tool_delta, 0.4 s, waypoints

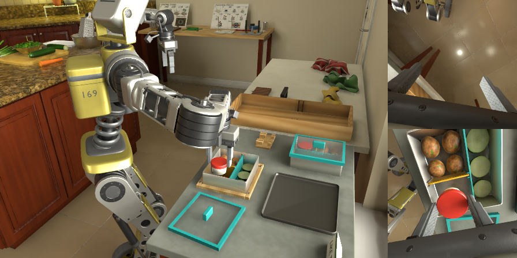R 62 552 859, 0 100 0, 92 0 -40, 55. L -127 388 1388, 0 100 0, -32 0 95, 110. Base. Camera 637, -2 45 89, 100 4 0

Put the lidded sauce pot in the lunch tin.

R500501534500500500490 L500500500 B500500500
